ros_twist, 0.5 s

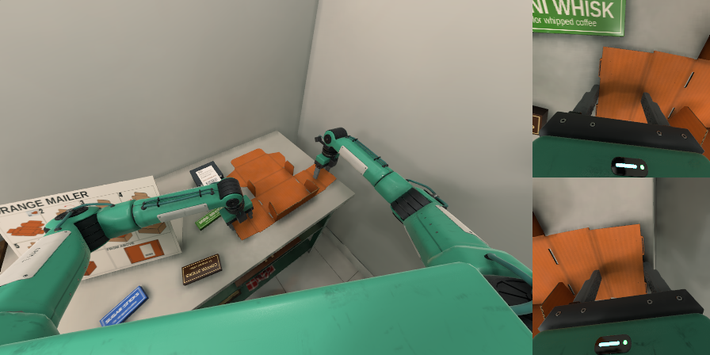R 683 -374 23, -4 6 -100, 44 -89 -7, 74. L 481 35 21, 3 -7 -100, 45 -89 7, 74. Base. Head -9 49. Camera 134 -13 672, 65 -10 -75, -15 -99 0

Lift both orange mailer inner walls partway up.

right_twist: {linear: {x: -0.005, y: 0.010, z: 0.073}, angular: {x: 0.50, y: 0.24, z: 0.00}}
right_gripper: {position: 0.072}
left_twist: {linear: {x: 0.003, y: -0.007, z: 0.073}, angular: {x: -0.48, y: -0.23, z: 0.00}}
left_gripper: {position: 0.072}
cmd_vel: {linear: {x: 0.000, y: 0.000}, angular: {z: 0.000}}
head: {pan: 0.00, tilt: 0.00}
